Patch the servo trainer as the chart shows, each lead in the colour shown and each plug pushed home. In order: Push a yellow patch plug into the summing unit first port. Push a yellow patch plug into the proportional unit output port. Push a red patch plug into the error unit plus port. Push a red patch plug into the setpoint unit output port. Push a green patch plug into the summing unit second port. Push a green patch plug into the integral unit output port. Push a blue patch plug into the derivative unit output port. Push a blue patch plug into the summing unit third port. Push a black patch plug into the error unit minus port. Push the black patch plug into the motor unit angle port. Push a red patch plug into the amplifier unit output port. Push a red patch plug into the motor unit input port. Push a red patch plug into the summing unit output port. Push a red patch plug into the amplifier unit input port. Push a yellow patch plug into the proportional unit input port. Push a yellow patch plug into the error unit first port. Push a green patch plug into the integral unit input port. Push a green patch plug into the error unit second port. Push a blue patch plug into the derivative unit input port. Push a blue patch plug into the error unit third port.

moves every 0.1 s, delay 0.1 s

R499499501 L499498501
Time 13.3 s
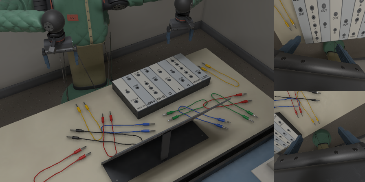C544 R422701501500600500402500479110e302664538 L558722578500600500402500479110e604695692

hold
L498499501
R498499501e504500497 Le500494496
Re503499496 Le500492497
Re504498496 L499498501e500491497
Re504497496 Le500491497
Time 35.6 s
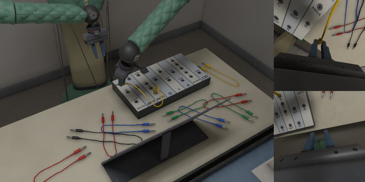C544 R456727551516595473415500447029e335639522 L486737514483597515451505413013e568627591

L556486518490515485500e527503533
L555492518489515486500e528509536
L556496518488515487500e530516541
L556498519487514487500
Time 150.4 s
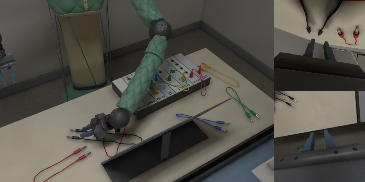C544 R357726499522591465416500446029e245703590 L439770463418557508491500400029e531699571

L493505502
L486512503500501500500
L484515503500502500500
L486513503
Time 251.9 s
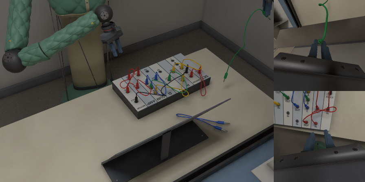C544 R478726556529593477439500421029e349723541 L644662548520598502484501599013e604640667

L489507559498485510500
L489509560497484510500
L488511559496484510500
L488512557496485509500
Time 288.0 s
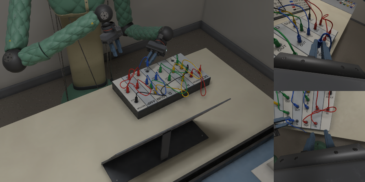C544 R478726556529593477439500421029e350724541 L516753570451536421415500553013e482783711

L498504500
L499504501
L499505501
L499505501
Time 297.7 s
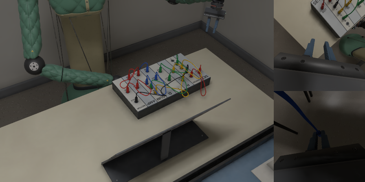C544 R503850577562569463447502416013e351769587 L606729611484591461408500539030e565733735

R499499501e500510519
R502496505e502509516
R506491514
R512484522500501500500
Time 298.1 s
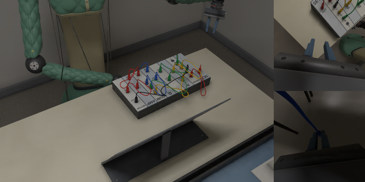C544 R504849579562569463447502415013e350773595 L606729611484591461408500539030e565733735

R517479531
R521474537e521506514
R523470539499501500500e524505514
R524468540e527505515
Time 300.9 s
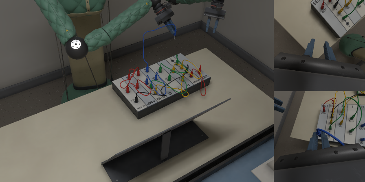C544 R556726604556571457440499420013e423720563 L606729611484591461408500539030e565733735

R500523468e484514499
R495537485e484526508
R492543502e487526511
R493540508e492520510
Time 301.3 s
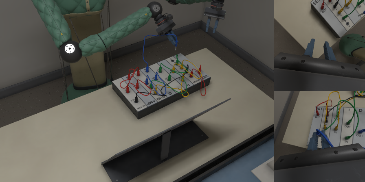C544 R556735592556571457440500420012e415724561 L606729611484591461408500539030e564733735

R495535505e494515508
R497525503
R497518502
R498509502
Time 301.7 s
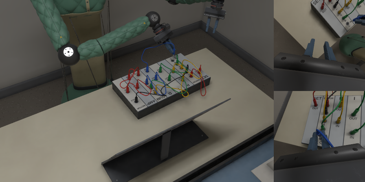C544 R554751594556570457440499420013e411732564 L606729611484591461408500539030e565733735

hold
hold
R499498500
hold
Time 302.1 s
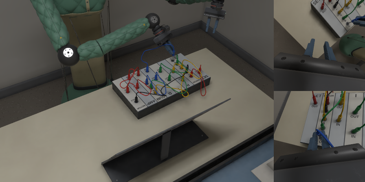C544 R554753594556570457440499420013e410733565 L606729611484591461408500539030e565733735

hold
R498498500
hold
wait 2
R500501502
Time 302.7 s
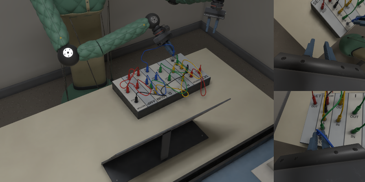C544 R554753594556570457440500420013e410733564 L606729611484591461408500539030e565733735

R500504503
R499504502
R499504501
R499505501
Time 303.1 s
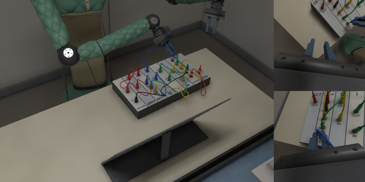C544 R555755594556570457440499420013e410734565 L606729611484591461408500539030e565733735

R499505501
R498503501
R499502501
hold
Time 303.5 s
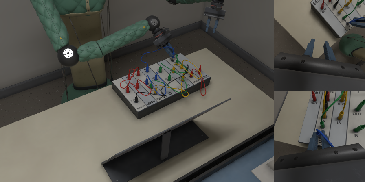C544 R554757594556570457440499420013e410735566 L606729611484591461408500539030e565733735

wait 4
R499498502
hold
hold
R499503502e503498501
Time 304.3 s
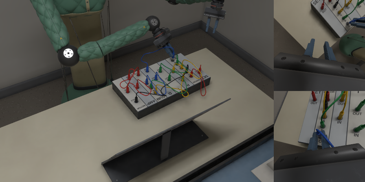C544 R555758595556570456439499420013e410735566 L606729611484591461408500539030e565733735

R498508502
R499510501
R499511501
R499509501
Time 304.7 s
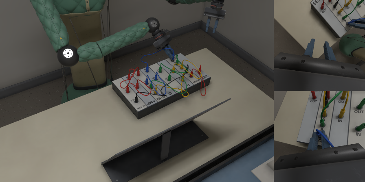C544 R554760595557570456440499420013e409735566 L606729611484591461408500539030e564733735

R499512501
R499513501
R499514501
hold
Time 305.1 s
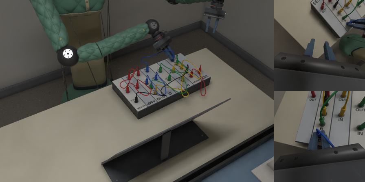C544 R555763595557569456439499421012e409736567 L606729611484591461408500539030e565733735

hold
R498501501
R498497501
hold
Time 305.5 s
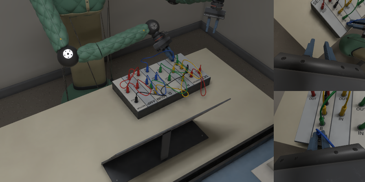C544 R555763595557570456440499420012e409737567 L606729611484591461408500539030e565733735

hold
hold
hold
hold
R498496502500500500517
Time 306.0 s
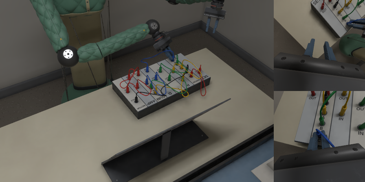C544 R555763595556570457440499420012e409737567 L606729611484591461408500539030e565733735

hold
hold
R498497501
hold
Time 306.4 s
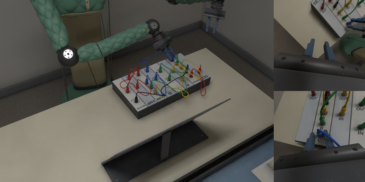C544 R554763595556570457440499420029e409737567 L606729611484591461408500539030e564733735

hold
hold
hold
hold
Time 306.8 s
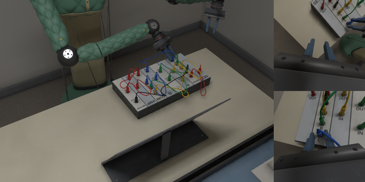C544 R554763595556571457440499420029e409737567 L606729611484591461408500539030e565733735

R492489506e502497498
R485479511e500495495
R480471515e499495495
R477464517e501495496
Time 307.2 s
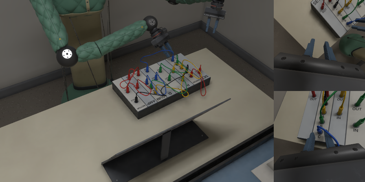C544 R550757598556570457440499420029e408736566 L606729611484591461408500539030e565733735

R477458518501500502500e505492496
R479453516503500504500e510489496
R483449510505500506500e515485496
R484451503506500508500e516484496
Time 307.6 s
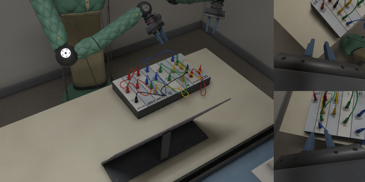C544 R541739605554574459440500420029e408732563 L606729611484591461408500539030e565733735

R474461493506500509500e503488492
R461473484507500509500e487495488
R453484479507500509500e475497484
R453492480506500509500e471482472
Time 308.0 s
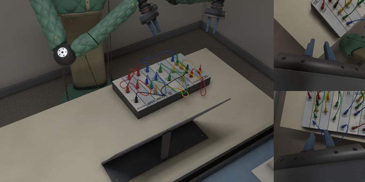C544 R530725601545583466440500420029e407728558 L606729611484591461408500539030e565733735

R456497481505500508500e469466462
R461499483505500507500e470461462
R469501487e474468472
R476500490e478482483
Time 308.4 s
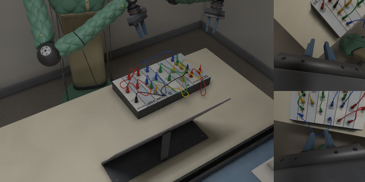C544 R510723592535590474440500420029e392717544 L606729611484591461408500539030e565733735

R486500495501500501500e489495494
hold
hold
hold
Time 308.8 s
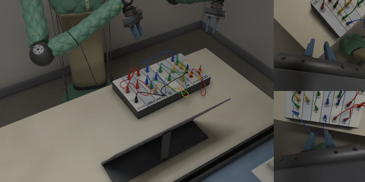C544 R505724590534591475440500420029e386712539 L606729611484591461408500539030e564733735

hold
hold
hold
hold
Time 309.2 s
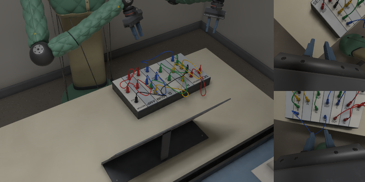C544 R505724590534591475440500420029e386712539 L606729611484591461408500539030e564733735

hold
hold
hold
hold
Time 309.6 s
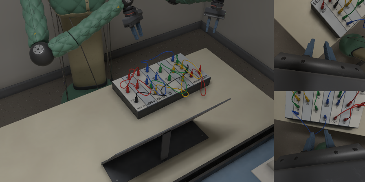C544 R505724590534591475440500420029e386712539 L606729611484591461408500539030e564733735

done
